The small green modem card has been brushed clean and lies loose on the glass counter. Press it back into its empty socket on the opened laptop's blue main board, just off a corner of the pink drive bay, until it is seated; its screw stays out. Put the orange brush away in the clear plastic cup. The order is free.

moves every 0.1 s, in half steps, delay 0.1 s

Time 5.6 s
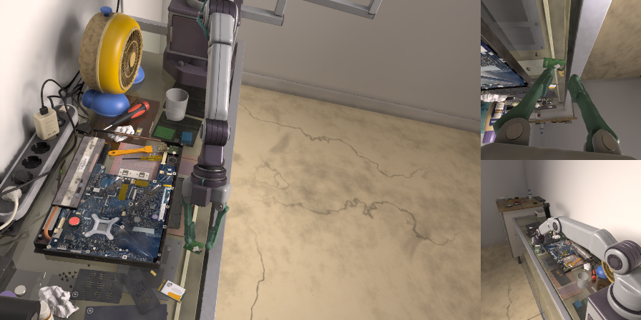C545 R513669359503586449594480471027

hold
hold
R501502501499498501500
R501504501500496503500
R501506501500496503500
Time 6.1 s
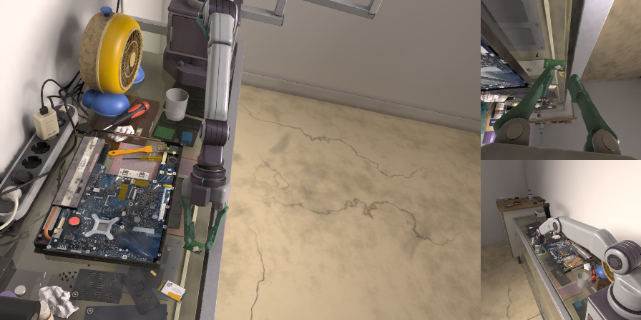C545 R513669359503586449594481473027

R500508500
R500508500
R500506500
R500506500
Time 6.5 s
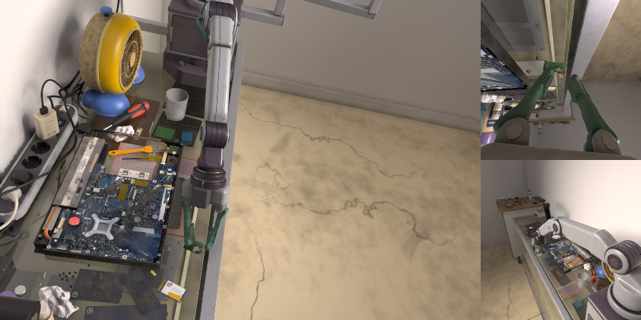C545 R513671359503586449595481474027

R500506500
R500506500
R501504499
R500506500
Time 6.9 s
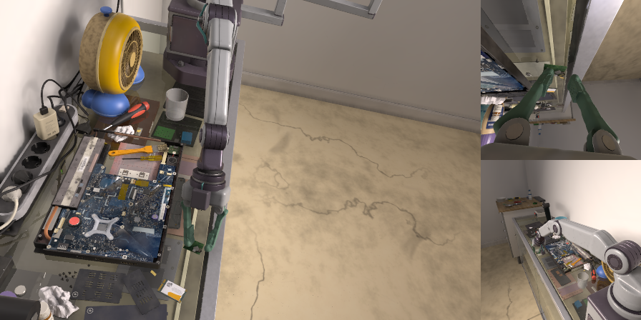C545 R513672359503586449595481474027

R500506500
R500506500
R500508500
R500500500
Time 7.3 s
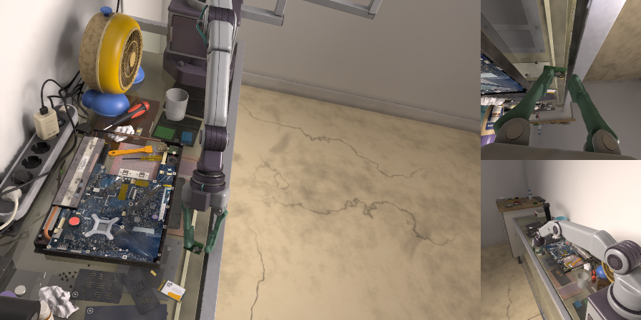C545 R513673359503586449595481474026

hold
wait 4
R500502500
R500504503
R500506506503500500500
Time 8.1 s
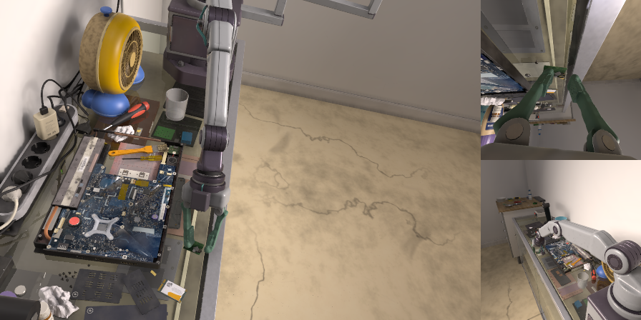C545 R513673359503586449595481474026

R502506510506500500500
R505506518508500500500
R506506524511500499500
R507506528514500499500
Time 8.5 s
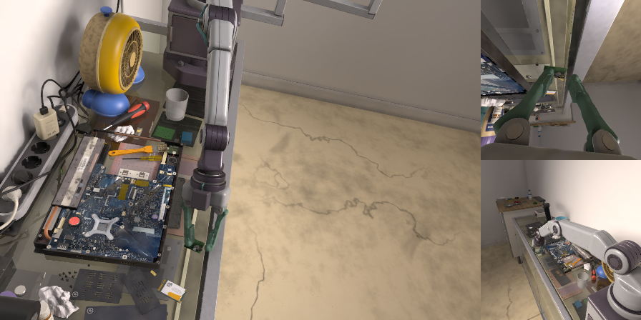C545 R514673361503588453595482473026

R509508532517500499500
R507508534517500499500
R507508534516500501500
R507508534517500502500
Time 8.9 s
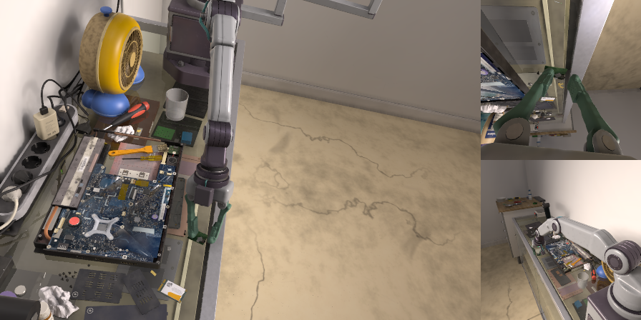C545 R515673367503593462595485471026

R507508534518500500500
R507508534517500499500
R507508534517500499500
R507508534518500500500
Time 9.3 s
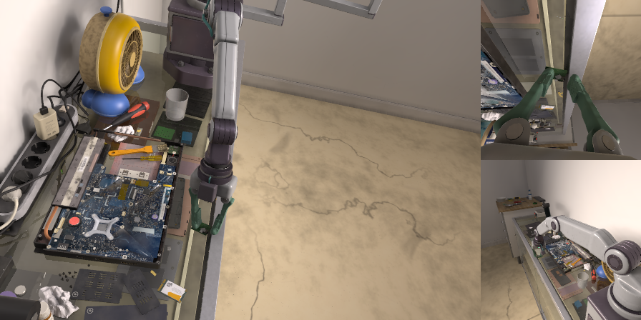C545 R516674373502596473595489470026

R507508534518500500500
R507508534516500501500
R507508534516500501500
R509508535517500502500
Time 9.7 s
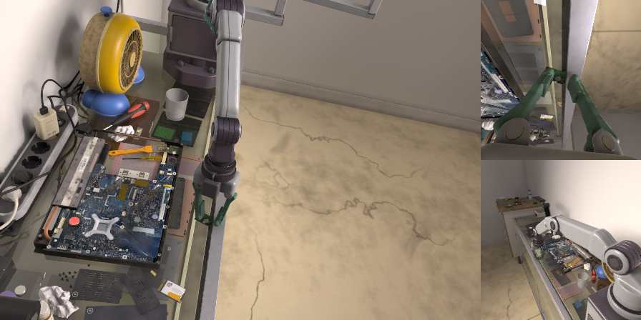C545 R518674380501599484595494469026

R509508532517500502500
R507506531516500501500
R506506527514502499500
R504504520510502501500
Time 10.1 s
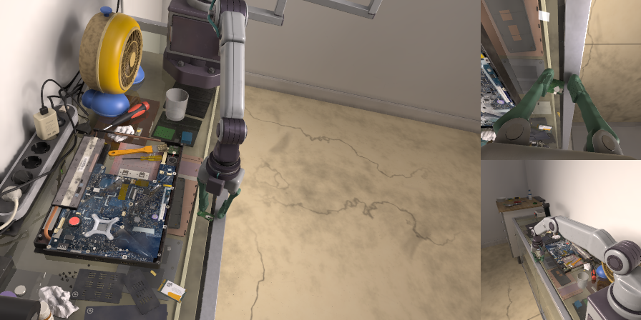C545 R519675386500600496595499469027

R504502514507500501500
hold
hold
hold
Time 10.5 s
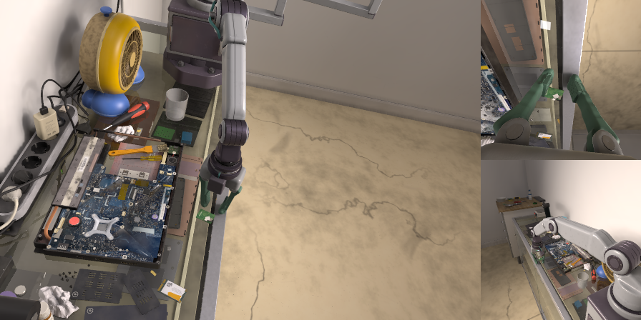C545 R520676389500600500595500468026

R500490497498508496500
R500480492495518490500
R496478480492528485500
R493480469491532484500
R491486462491534484500
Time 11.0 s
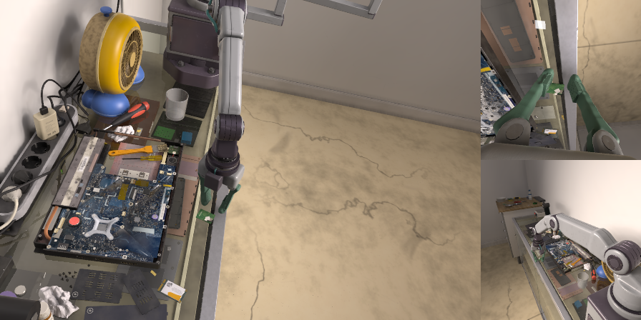C545 R519672386507600495589491455027

R491494462491532484500
R494502471491526486500
R495506482492520490500
R497504492
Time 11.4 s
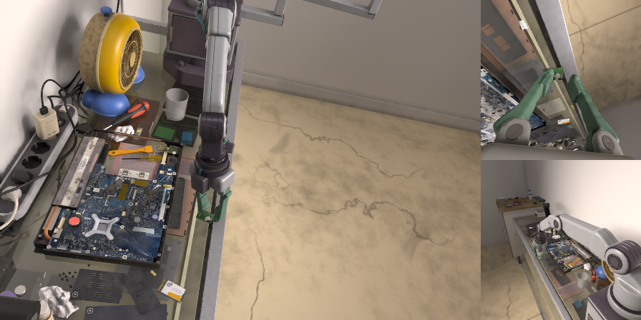C545 R518671379516598487576479438027

R498500496499504499500
hold
hold
R501502501
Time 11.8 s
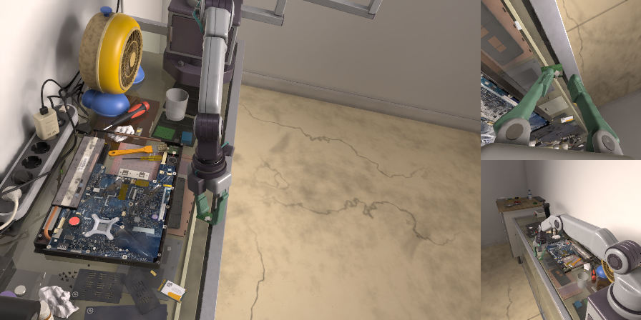C545 R517671378517597485573478435027

R501506499
R501508499
R500508500
R500506500
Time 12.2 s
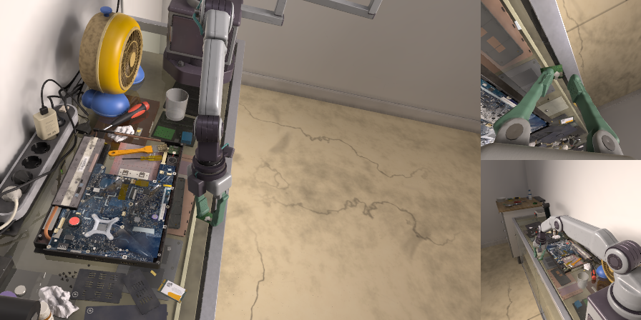C545 R518673378517597485573478436027

R500506500
R500506500
R500506500
R500500500
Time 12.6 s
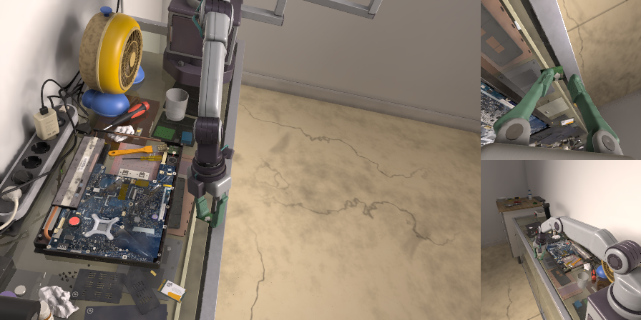C545 R518673378517598485573478436026

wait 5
R500502500
R500506500500502500500
R500506503501508501500
R500506506503518503500
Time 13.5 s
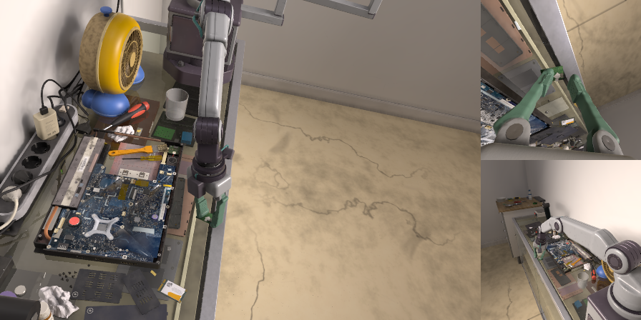C545 R517674378516598485572478434026

R502506510503528503500
R502508513506536503500
R502508513507538504500
R501508514507538504500
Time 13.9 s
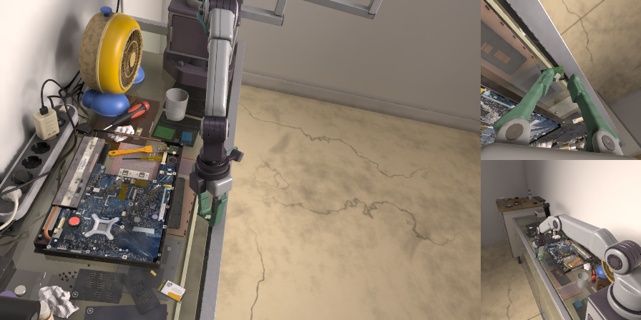C545 R518674379511598485557481420026

R502508515506540503500
R502508515506540503500
R501508517509540502500
R501508517509540502500
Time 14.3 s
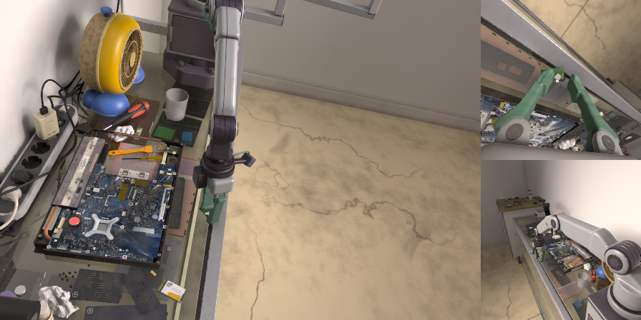C545 R518674382503599488530487405026

R499508516507540501500
R500508518508540500500
R500508518508538500500
R500508518508538500500
